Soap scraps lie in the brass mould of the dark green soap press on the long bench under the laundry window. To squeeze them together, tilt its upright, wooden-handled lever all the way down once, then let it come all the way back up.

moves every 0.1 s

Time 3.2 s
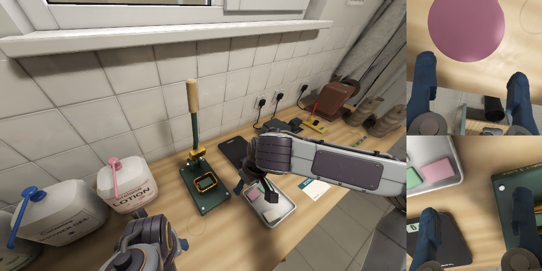C543 R536613306500600500413500450072e580547271 L478613260500600500587500550072e452540207

hold
R500499500 L500499500
R500496500e500496500 L500496500e500496500
R500492500e500492500 L500492500e500492500
R500488500e500488500 L500488500e500487500
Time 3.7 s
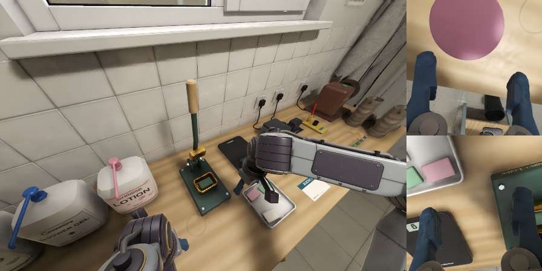C543 R536613306500600500413500450072e580547271 L478613260500600500587500550072e452540207

R500484500e500484500 L500484500e500483500
R500480500e500479500 L500480500e500479500
R500475500e500475500 L500475500e500476500
R500471500e499473499 L500471500e500473499
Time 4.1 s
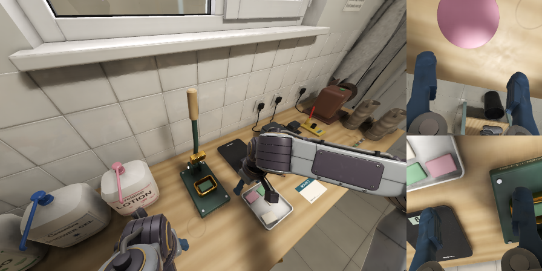C543 R536613305500600500413500450072e580547271 L478613260500600500587500550072e453540207

R500467500e499471498 L500467500e501472498
R500470500e499472499 L500470500e501472499
R500471500e499472499 L500471500e501473499
R500473500e499473500 L500474500e501474500
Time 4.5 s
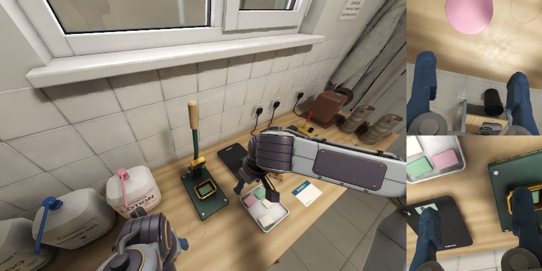C543 R536612306500600500413500450072e580547270 L478611260500600500587500550072e453539206

R500473500e500474500 L500474500e500474500
R500474500e500474500 L500474500e500474500
R500475500e500474500 L500474500e500474500
R500474500e500474500 L500474500e500474500
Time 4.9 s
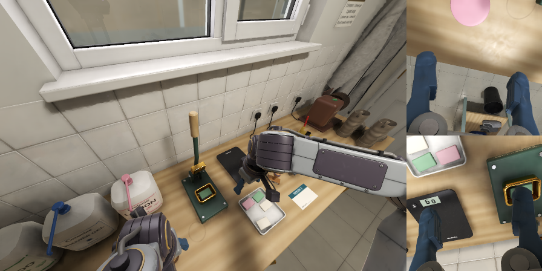C543 R536611306500600500413500450072e580547270 L478611260500600500587500550072e453539206

R500475500e500474500 L500474500e500474500
R500475500e500474501 L500475500e500474501
R500474500e500474500 L500474500e500473500
R500474500e500474500 L500474500e500474500
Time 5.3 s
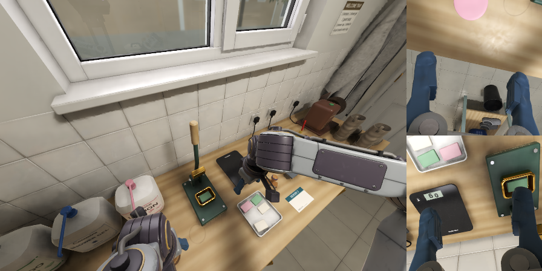C543 R536612306500600500413500450072e580547270 L478611260500600500587500550072e453539206

R500474500e500474500 L500474500e500474500
R500473500e500474500 L500473500e500474500
R500473500e500474500 L500474500e500474500
R500474500e500474500 L500474500e500474500
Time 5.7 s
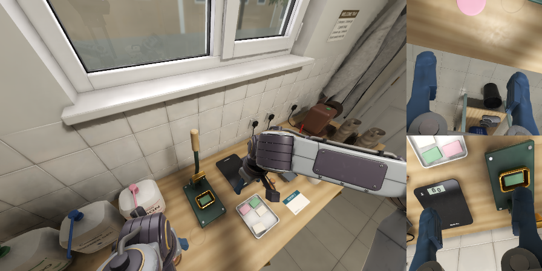C543 R536611306500600500413500450072e580547270 L478611260500600500587500550072e453539206

R500475500e500474500 L500475500e500474500
R500474500e500473500 L500474500e500474500
R500474500e500474500 L500474500e500474500
R500475500e500474500 L500475500e500474500
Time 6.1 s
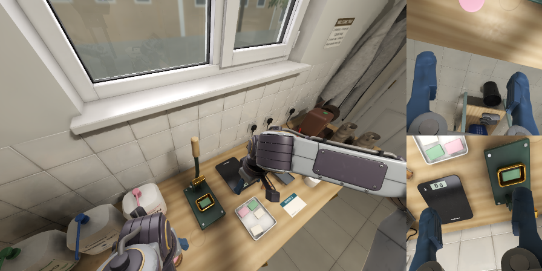C543 R536611306500600500413500450072e580547270 L478611260500600500587500550072e453539206

R500474500e500474500 L500474500e500474500
R500473500e500474500 L500473500e500474500
R500474500e500474500 L500474500e500474500
R500475500e500474501 L500475500e500474501
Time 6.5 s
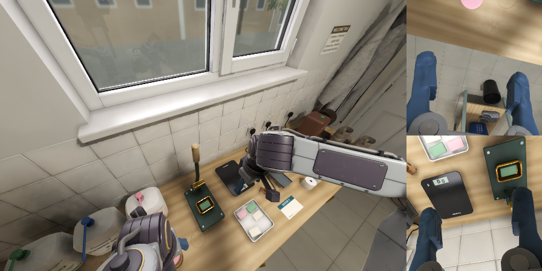C543 R536611306500600500413500450072e580547270 L478611260500600500587500550072e453539206

R500474500e500473500 L500474500e500473500
R500473500e500473500 L500473500e500473500
R500474500e500474500 L500474500e500474500
R500475500e500475500 L500475500e500475500
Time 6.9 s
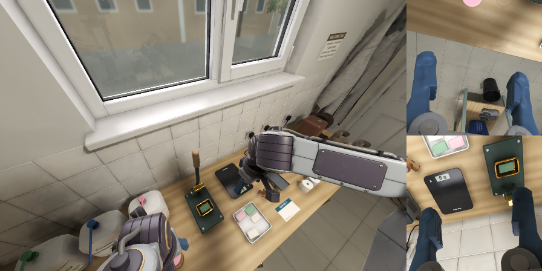C543 R536611306500600500413500450072e580547270 L478611260500600500587500550072e453539206

R500476500e500475500 L500475500e500475500
R500474500e500475500 L500474500e500475500
R500474500e500475500 L500474500e500475500
R500475500e500475500 L500476500e500475501
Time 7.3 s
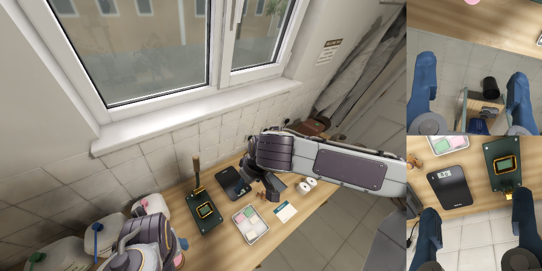C543 R536611306500600500413500450072e580547270 L478611260500600500587500550072e453539206

R500478500e501476502 L500478500e499475502
R500482500e501477503 L500482500e498477503
R500486500e501482502 L500486500e499482502
R500490500e501489501 L500490500e499488501
